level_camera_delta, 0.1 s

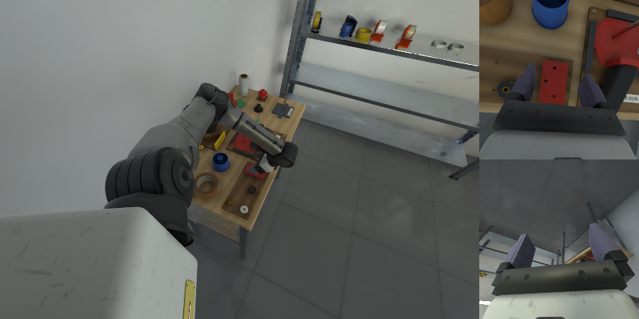R 447 365 -206, 6 99 10, -97 8 -23, 94. L 71 710 489, -58 75 31, 46 -1 89, 74. Base. Head 86 54. Camera 787, 0 81 58, 100 0 0

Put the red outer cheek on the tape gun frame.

R500500500 L500513494500498500500 B500500500
